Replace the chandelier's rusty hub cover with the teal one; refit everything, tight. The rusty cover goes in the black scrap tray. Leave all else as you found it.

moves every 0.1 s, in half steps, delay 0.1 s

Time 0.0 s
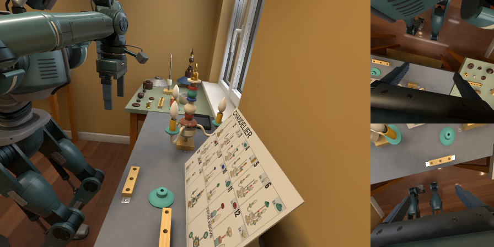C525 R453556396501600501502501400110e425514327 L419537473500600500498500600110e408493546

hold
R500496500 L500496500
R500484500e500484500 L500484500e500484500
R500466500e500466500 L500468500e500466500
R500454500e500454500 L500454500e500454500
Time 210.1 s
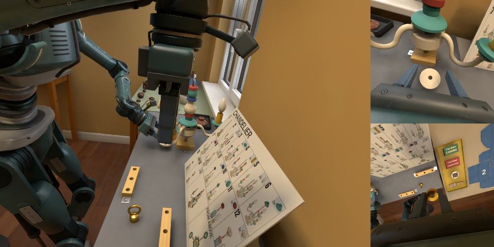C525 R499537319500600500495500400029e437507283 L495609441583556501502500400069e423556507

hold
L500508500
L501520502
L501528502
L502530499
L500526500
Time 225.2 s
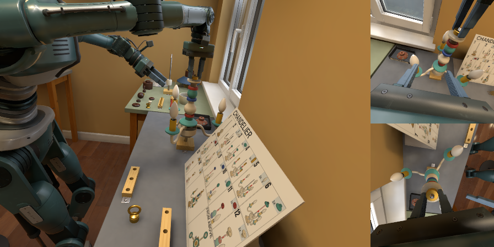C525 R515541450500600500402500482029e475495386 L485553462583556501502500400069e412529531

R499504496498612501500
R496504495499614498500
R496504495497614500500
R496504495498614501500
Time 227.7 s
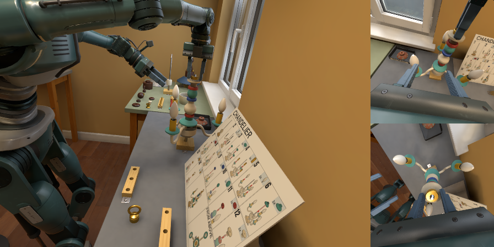C525 R515542450500600500600500510038e474491386 L485553462583556501502500400069e412529531

R500500500501388502500
R500500500501386502500
R500500500500388500500
R500500500500388500500
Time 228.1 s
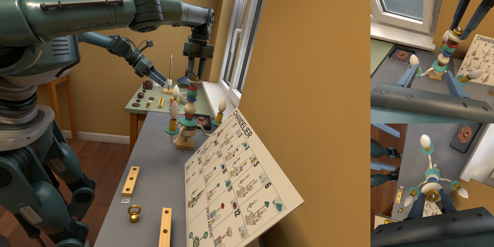C525 R515542450500600500569500573038e475493386 L485553462583556501502500400069e412529531

R500500500500388500500
R500500500501388502500
R500500500501388502500
R502500499500388500500
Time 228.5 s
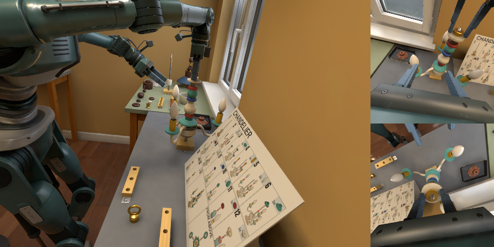C525 R515542450500600500483500599038e475494386 L485553462583556501502500400069e412529531

R500500500500386500500
R500500500501386502500
R500500500501388502500
R500500500500388500500
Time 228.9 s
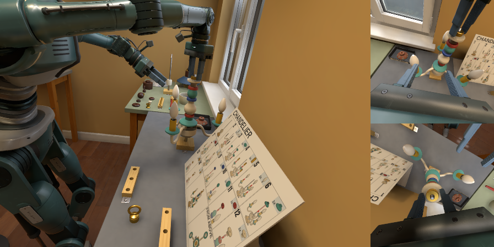C525 R515542450500600500422500563038e475494386 L485553462583556501502500400069e412529531

R500500500500386500500
R500500500500388500500
R500500500501388502500
R500500500500388503500
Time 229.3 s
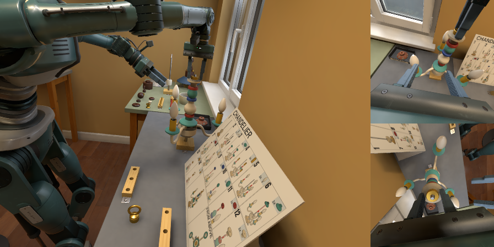C525 R515542450500600500401500486038e476495386 L485553462583556501502500400069e412529531

R500500500500388500500
R500500503500386500500
R500500500500386500500
R500500500501388502500
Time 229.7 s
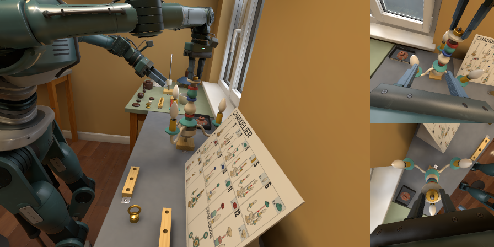C525 R515542450500600500453500412038e476496386 L485553462583556501502500400069e412529531

R500500500501388502500
R500500500498388501500
R500500500500386500500
R500500500501386502500
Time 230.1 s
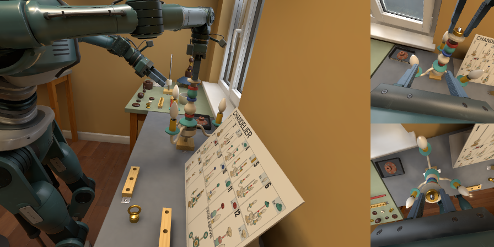C525 R515542450500600500522500402038e476497386 L485553462583556501502500400069e412529531

R502500499500396500500
R500500500500434500500
R498500501500474500500
hold
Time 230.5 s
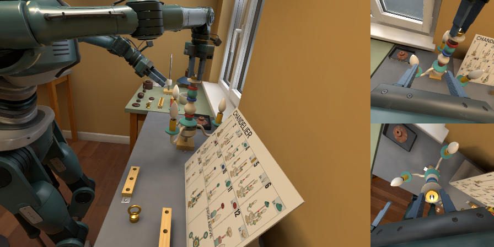C525 R515542450500600500574500432038e476497386 L485553462583556501502500400069e412529531

hold
R500500500500504500462
R500498500500516500500
R500498500500552500500
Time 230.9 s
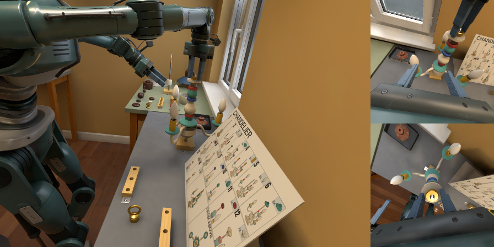C525 R515542450500600500573500431030e476497386 L485553462583556501502500400069e412529531

R500500500499590498500
R500500500499608498500
R500500500500612500500
R500500500500612500500
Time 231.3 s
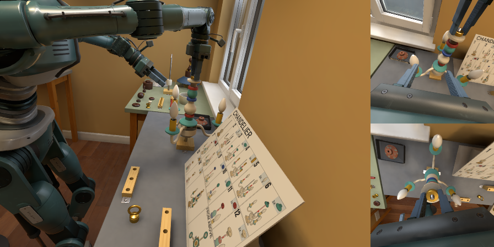C525 R515542450500600500517500401029e476497386 L485553462583556501502500400069e412529531

R500500500499612498500
R500500500499614498500
R500500500499614498500e497490500
R500500500500614500500
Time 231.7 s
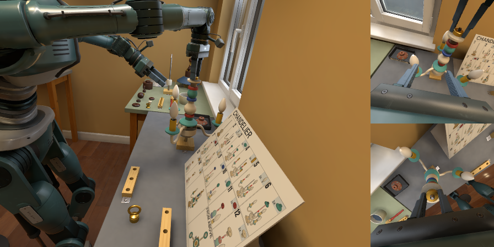C525 R515542450500600500439500421029e476496386 L485553462583556501502500400069e412529531

R500500500499612498500
R500500500499612498500
R500500500499614498500
R501500502499612498500
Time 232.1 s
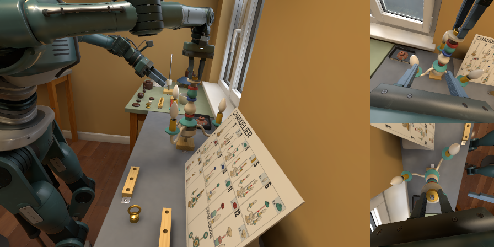C525 R515542450500600500400500491029e475495386 L485553462583556501502500400069e412529531

R501498502499612498500
R501498502500614497500
R501498502500612497500
R500500500499612498500
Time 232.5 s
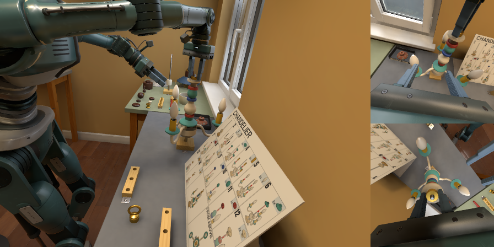C525 R515542450500600500426499567029e475494386 L485553462583556501502500400069e412529531

R500500500499614498500
R500498500499614498500
R501498502499612498500
R502498499497612500500
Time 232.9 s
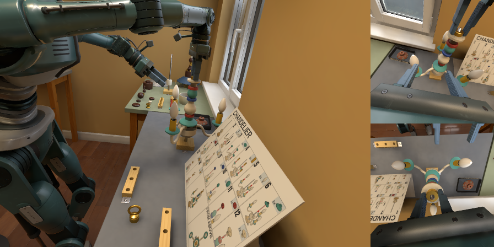C525 R515542450500600501499499600029e475493386 L485553462583556501502500400069e412529531

R502498499497614500500
R502500499497614500500
R502500499497614500500
R502500499497612500500
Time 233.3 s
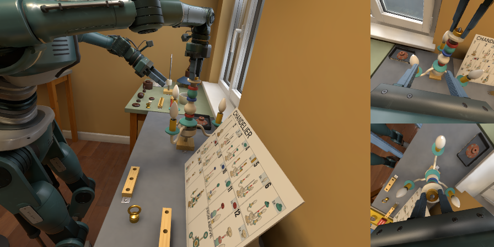C525 R515542450500600501573500569029e475493386 L485553462583556501502500400069e412529531

R500498500497612500500
R500498500499612498500e495486504
R500498500499606498500
R502498499499568498500
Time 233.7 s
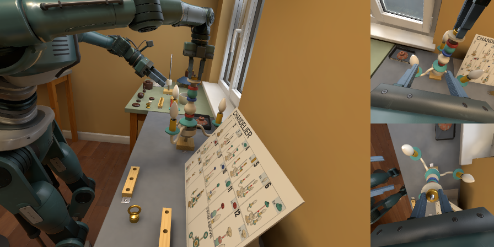C525 R515542450500600500600500494029e474491387 L485553462583556501502500400069e412530531

R500498500500526500500
hold
hold
hold
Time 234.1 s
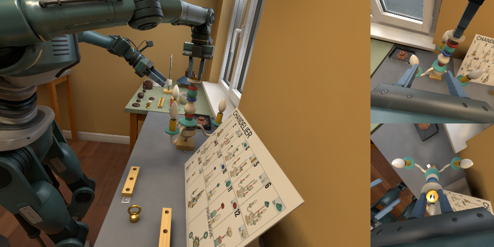C525 R515542450500600500596500474029e474491387 L485553462583556501502500400069e412529531

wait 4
R500496500500496500510
R500496500500484500509
R498500501500448500500
R498502501500412500500
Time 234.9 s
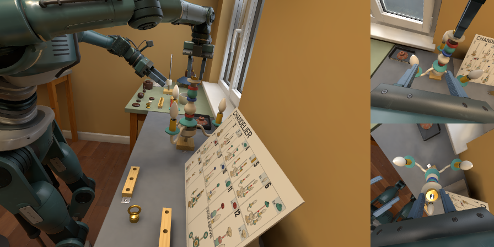C525 R515541450500600500600500491038e474491387 L485553462583556501502500400069e412529531

R500502500500392500500
R502500499500388500500
R500500500501388502500
R500500500501388502500
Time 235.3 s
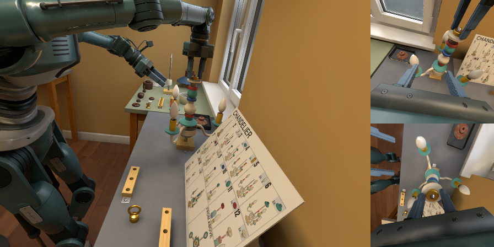C525 R515541450500600500576500565038e474492386 L485553462583556501502500400069e412529531

R500500500500388500500
R500500500500388500500
R500500500500388500500
R500500500500386500500
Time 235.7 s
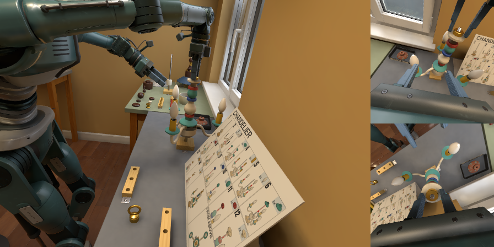C525 R515541450500600500504500600038e475493386 L485553462583556501502500400069e412529531

R502500499500386500500
R500500500501388502500
R500500500501388502500
R500502500500388500500
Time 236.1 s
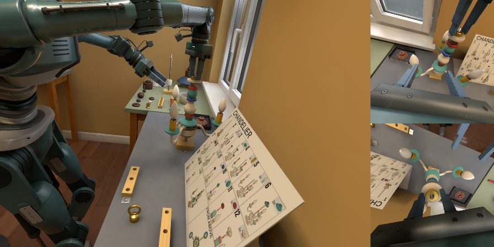C525 R515541450500600500429500571038e475494386 L485553462583556501502500400069e412529531

R500500500500388500500
R500500500498388501500
R500500500498388501500
R498500501501388502500
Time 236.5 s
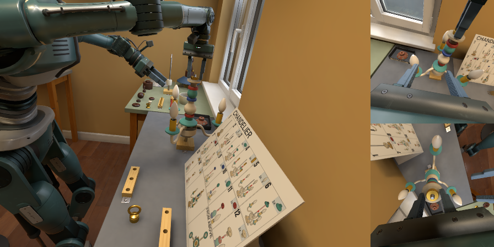C525 R515541450500600499400500496038e475495386 L485553462583556501502500400069e412529531

R500500500501386502500
R502500499501386502500
R500500500500388500500
R498500501500388500500
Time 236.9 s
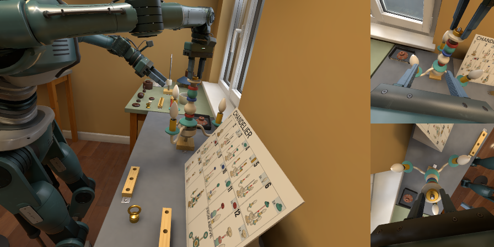C525 R515541450500600500435500424038e476496386 L485553462583556501502500400069e412529531

R500500500501388502500
R500500500501388502500
R500500500500388500500
R500500500500386500500
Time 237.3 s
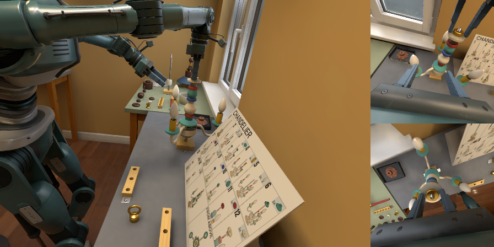C525 R515541450500600500511500401038e476496386 L485553462583556501502500400069e412529531

R500500500498386501500
R500500500498394501500
R500500500500434500500
R500500500500474500500
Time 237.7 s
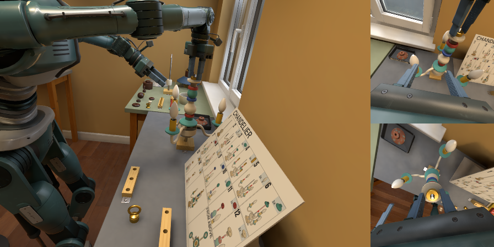C525 R515541450500600500573500431038e476497386 L485553462583556501502500400069e412529531

hold
hold
hold
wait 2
R500502500
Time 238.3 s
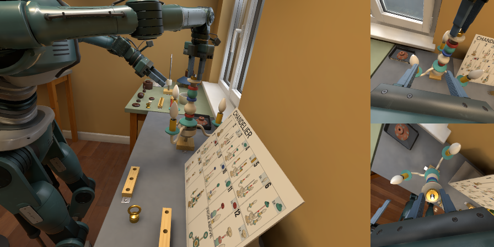C525 R515541450500600500574500433038e476497386 L485553462583556501502500400069e412529531

hold
hold
hold
R500500500500504500462
R500500500500516500500
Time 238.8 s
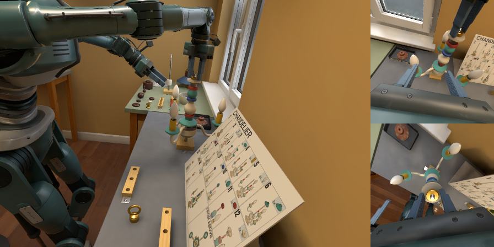C525 R515542450500600500573500432033e476497386 L485553462583556501502500400069e412529531

R500500500500552500500
R500500500500588500500
R500500500500608500500
R500500500499612498500
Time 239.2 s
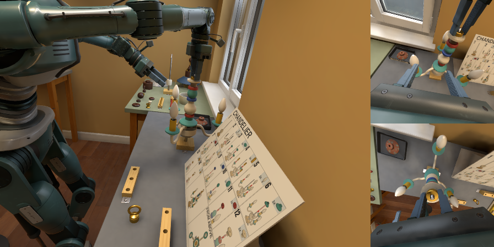C525 R515542450500600500527500404028e476497386 L485553462583556501502500400069e412529531

R500500500499612498500
R500500500499612498500
R500500500499614498500
R500500500499614498500
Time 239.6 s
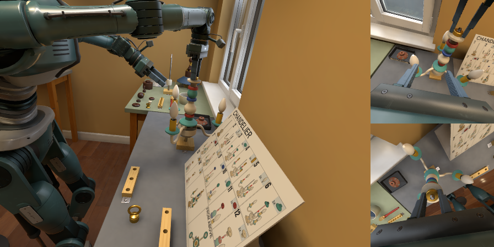C525 R515542450500600500448500415028e476496386 L485553462583556501502500400069e412529531

R500500500499612498500e497490500
R500500500502612499500
R500500500500612497500
R500500500499612498500
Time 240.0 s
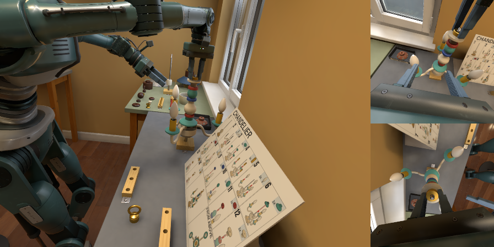C525 R515542450500600500402500480028e476495386 L485553462583556501502500400069e412529531

R501500502499614498500
R501500502499614498500
R500500500499614498500
R500500500500612500500
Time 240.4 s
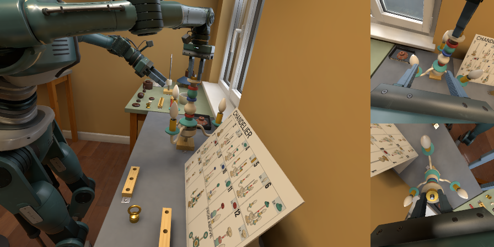C525 R515542450500600500419500559028e475494386 L485553462583556501502500400069e412529531

R500500500499612498500
R500500500499612498500
R500500500499614498500
R500500500499614498500
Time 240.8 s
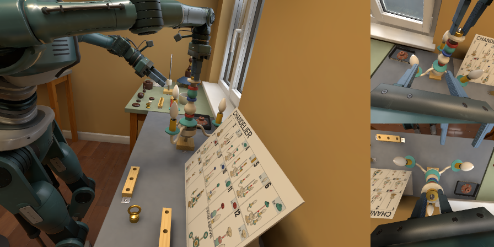C525 R515542450500600500499500600028e475494386 L485553462583556501502500400069e412529531

R500500500499612498500
R500500500499612498500
R500500500499612498500
R500500500499614498500
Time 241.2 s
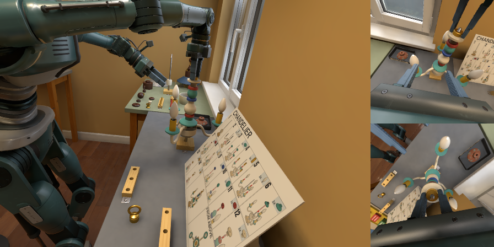C525 R515542450500600500565500576028e475493386 L485553462583556501502500400069e412529531

R500500500500614500500
R500500500500612500500
R501500502499612498500
R501500502499604498500
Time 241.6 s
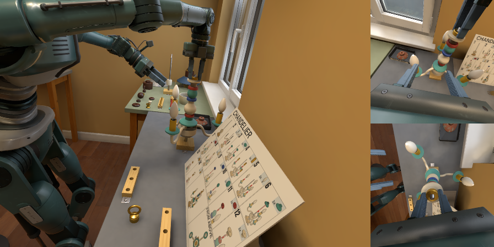C525 R515542450500600500600500504028e474492387 L485553462583556501502500400069e412529531

R501500502502568499500
hold
R501500502500504500500
hold
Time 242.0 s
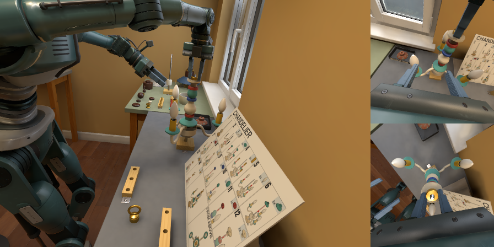C525 R515542450500600500597500474028e474492386 L485553462583556501502500400069e412529531

hold
R501500502500496500510
R501500502500484500500
R500500500500448500500
